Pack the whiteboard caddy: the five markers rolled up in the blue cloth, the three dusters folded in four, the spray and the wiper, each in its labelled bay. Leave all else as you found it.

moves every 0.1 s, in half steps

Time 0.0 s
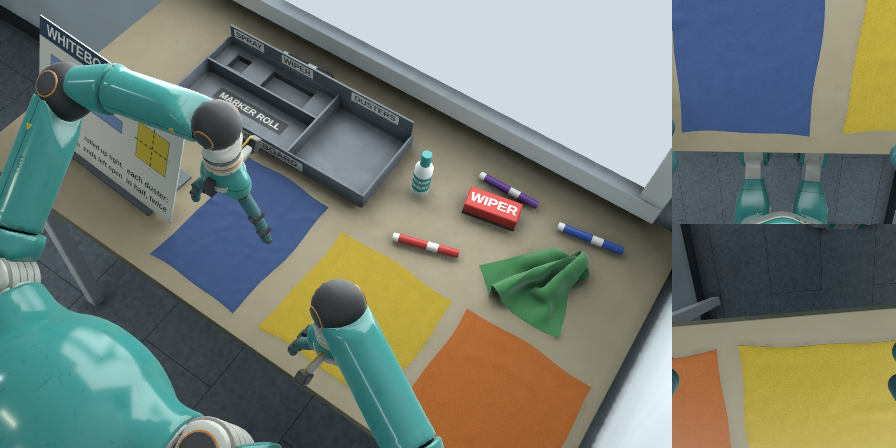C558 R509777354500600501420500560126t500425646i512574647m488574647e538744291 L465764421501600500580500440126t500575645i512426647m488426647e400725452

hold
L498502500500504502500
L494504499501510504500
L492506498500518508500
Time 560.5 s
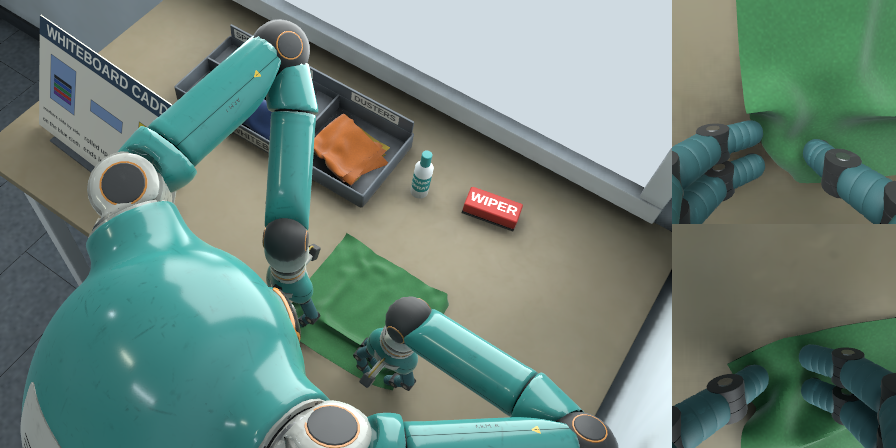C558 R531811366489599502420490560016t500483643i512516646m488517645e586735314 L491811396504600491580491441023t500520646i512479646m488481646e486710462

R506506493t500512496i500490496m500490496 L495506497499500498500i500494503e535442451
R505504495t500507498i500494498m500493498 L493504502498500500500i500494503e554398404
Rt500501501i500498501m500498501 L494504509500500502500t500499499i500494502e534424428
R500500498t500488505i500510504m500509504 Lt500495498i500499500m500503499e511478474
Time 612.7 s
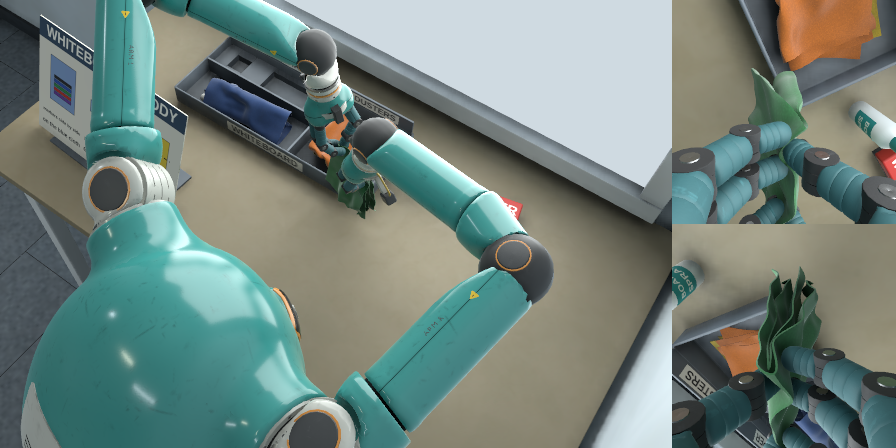C558 R521770447495591541417519448000t500492645i512507645m488505647e564705363 L510767464523597500584480551000t500508645i512496646m488496646e427689474

R489494588508474483500e448504551 L470496571508474485500
R491496586508472483500 L475500570508474485500e440530502
R497496588510472484500 L480500571508472483500e448534502
R504496583510472484500 L489498569510472484500
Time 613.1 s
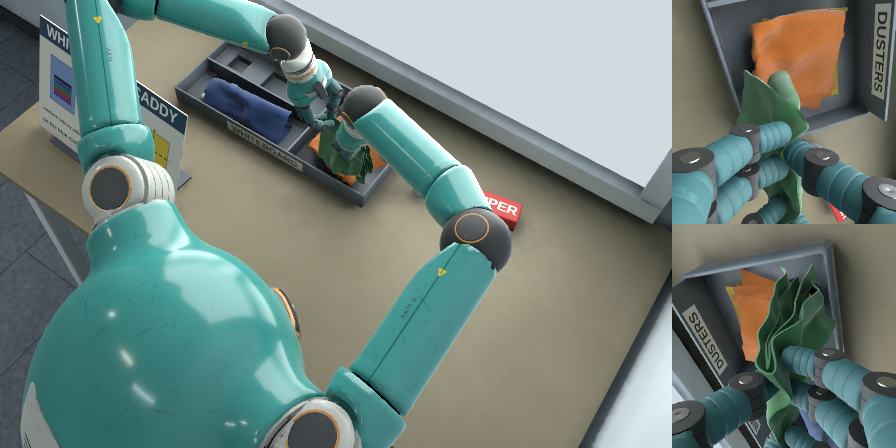C558 R520768467497589545432532433000t500492645i512507645m488505647e552708374 L505767479533594512568468566000t500508645i512496646m488496646e414694475

R510498577511474482500 L496500565510474484500
R518504568515482481500 L507504557512480484500
R524506563519488482500 L516508553517486482500
R527512558519492480500 L522514553519490480500
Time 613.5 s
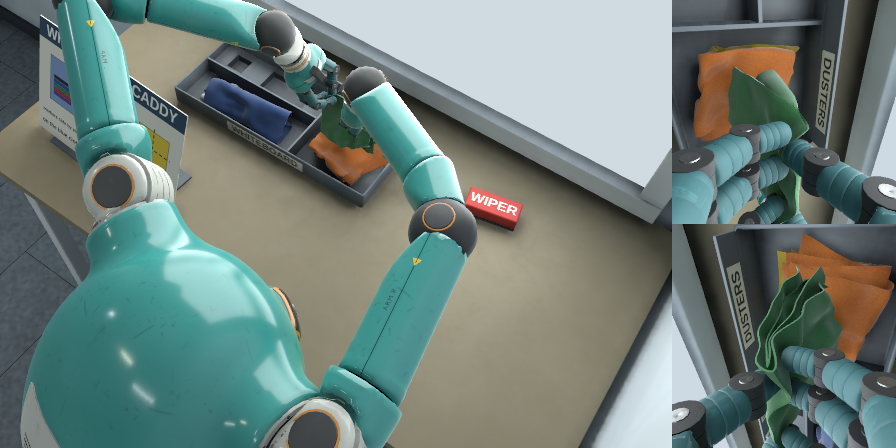C558 R523768482501584554448546428000t500492645i512507645m488505647e544713381 L506767493542587526553454571000t500508645i512496646m488496646e410697475

R528516554521494481500 L524520551519494480500
R526516544518496484500 L523520541516496483500
R521514530513498489500 L520516528513498489500
R513506515508500494500 L511508513
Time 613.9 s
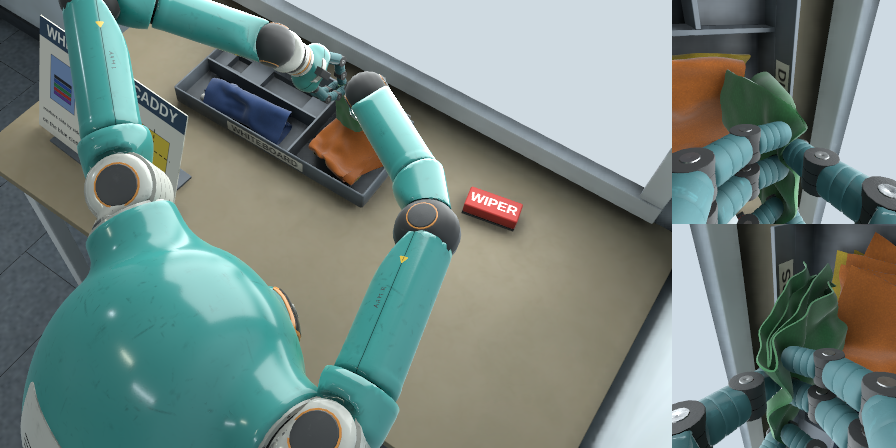C558 R528772492508577563457560433000t500492645i512507645m488505647e539718383 L511771502550578538544440567000t500508645i512496646m488496646e413699476

Rt500522487i500486493m500479489 L503502503
R502500500t500516492i500491496m500484492 L500500500500500498500
Rt500511495i500495498m500488495
hold
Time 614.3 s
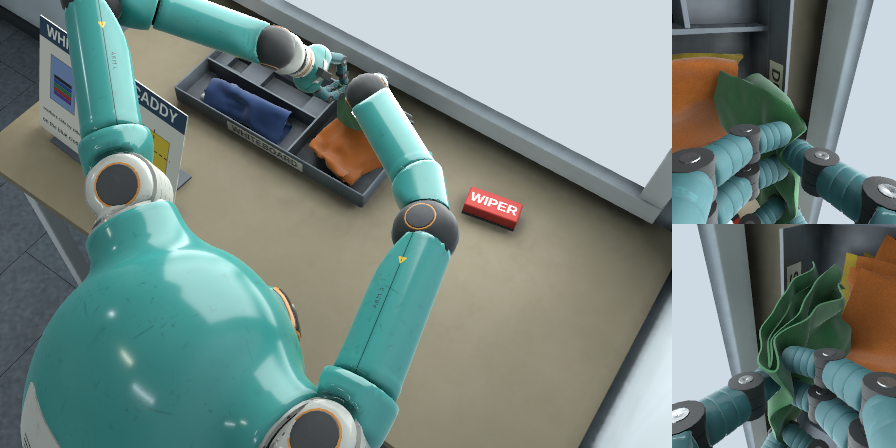C558 R529772492509576564457561434000t500492645i512507645m488505648e539718383 L512771503551577538543438566000t500508645i512496646m488496646e413699476

hold
hold
hold
hold
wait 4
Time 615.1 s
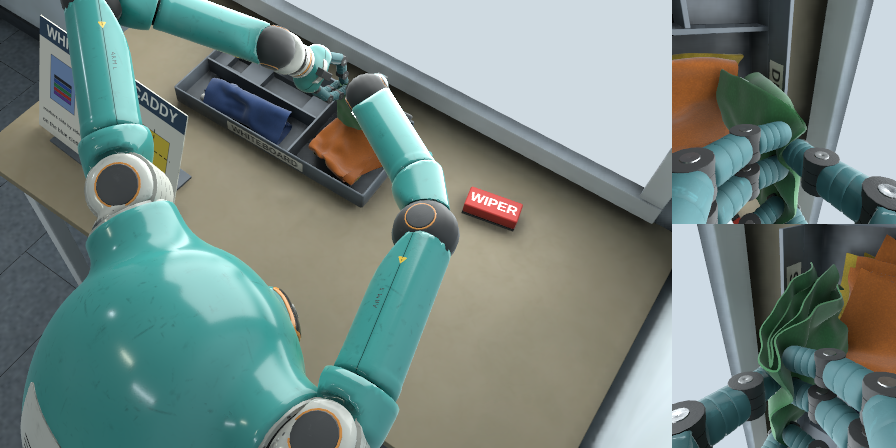C558 R529772492509576564457561434000t500492645i512507645m488505648e539718383 L512771503551577538543438566000t500508645i512496646m488496646e413699476

R503504505502500499500 L503504505
R506508510 L507510512502498499500
R509516515503500497500 L511516515505498497500
R510518517505500495500m500487494 L511518515505500495500
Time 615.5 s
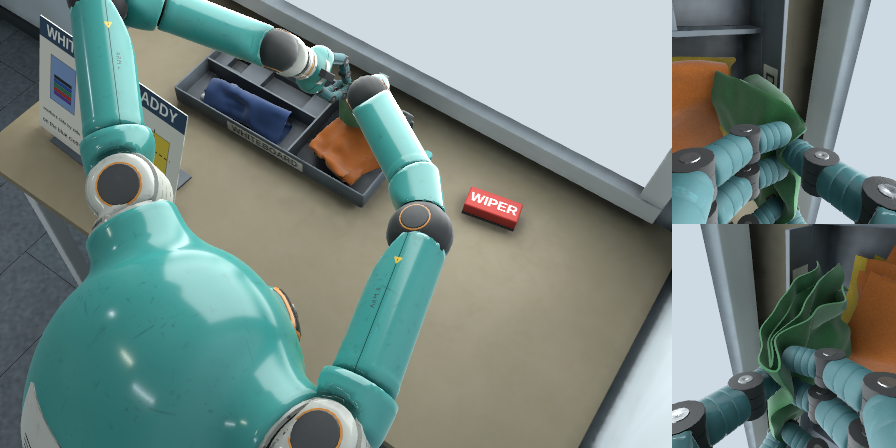C558 R530774495511574566458564435000t500492645i512507645m488505648e538720384 L514774505552575540542436565000t500508645i512496646m488496646e415700477

R511520515507500496500 L509520515505500495500e514500503
R507520512505500497500 L507520512505500497500
R506522508505500497500 L506522508503500497500
R505522505 L505526505
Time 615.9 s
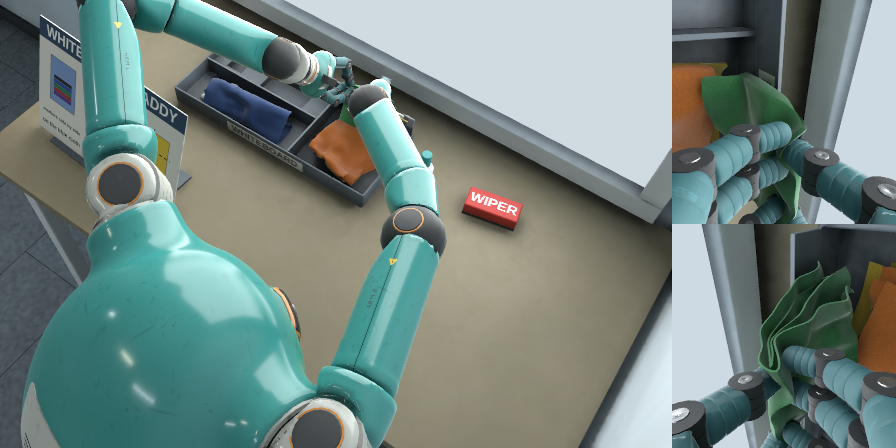C558 R532779497512572569460567438000t500492645i512507645m488505648e536724385 L515779508554573542540434563000t500508645i512496646m488496646e418701478

R501524504 L503524505
R501522502 L501522502
R500520498498500501500 L499520498498500501500
R497518495495500505500 L497518495497500505500
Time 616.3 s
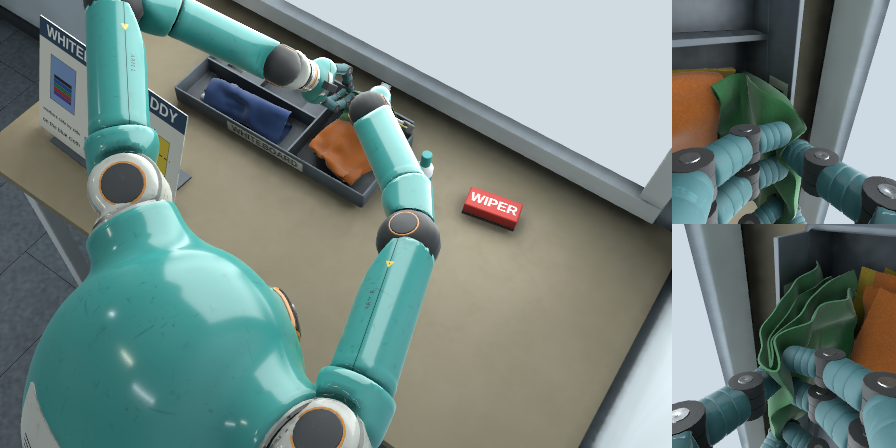C558 R532784497512572568459566437000t500492645i512507645m488505648e535728385 L515783508553574542541434564000t500508645i512496646m488496646e420702479

R492516490493500504500 L492516490495500505500
R489516485493500504500 L489516485493500504500
R486514480495500505500e513492499 L486514482495500505500
R485514478495500505500 L484512480495500505500
